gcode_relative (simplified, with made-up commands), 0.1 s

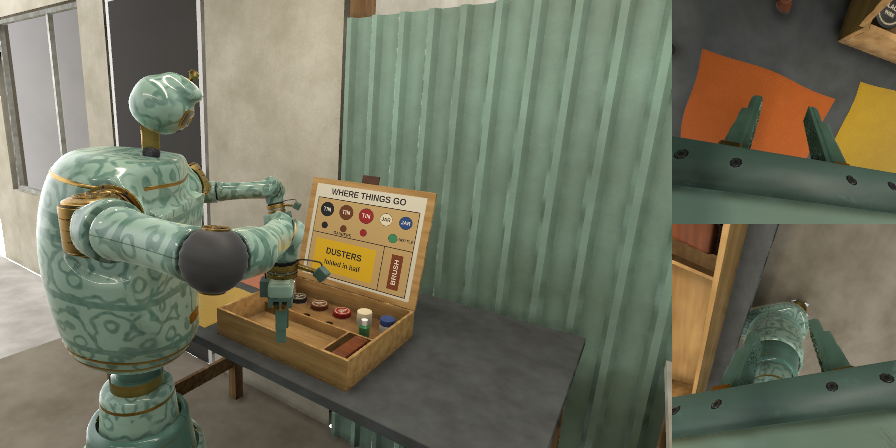R 385 -134 161, 1 0 -100, 5 -100 0, 53. L 298 551 140, 23 -18 -96, -51 -86 4, 47. Base. Camera 496 -987 599, -1 97 -23, 100 2 4

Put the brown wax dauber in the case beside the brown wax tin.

T2 G91 G1 X7.0 Y3.8 Z-3.5 A-0.3 B-1.3 C-3.7 S47.2
